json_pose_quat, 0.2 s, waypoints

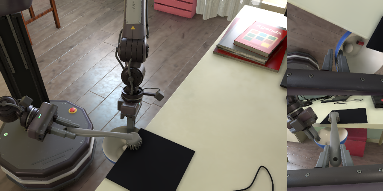R 525 91 789, 60 75 -29, 77 -64 -6, 24. L 552 271 720, 22 -19 -96, 73 -62 29, 10. Camera 1112 22 1474, -63 34 -70, 47 88 0
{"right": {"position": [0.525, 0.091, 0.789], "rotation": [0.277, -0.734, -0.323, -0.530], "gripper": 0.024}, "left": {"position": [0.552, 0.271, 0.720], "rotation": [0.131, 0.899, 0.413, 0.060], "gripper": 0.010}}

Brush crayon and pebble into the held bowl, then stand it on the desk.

{"right": {"position": [0.527, 0.087, 0.795], "rotation": [0.277, -0.733, -0.323, -0.531], "gripper": 0.000}, "left": {"position": [0.545, 0.271, 0.720], "rotation": [0.134, 0.899, 0.413, 0.062], "gripper": 0.000}}
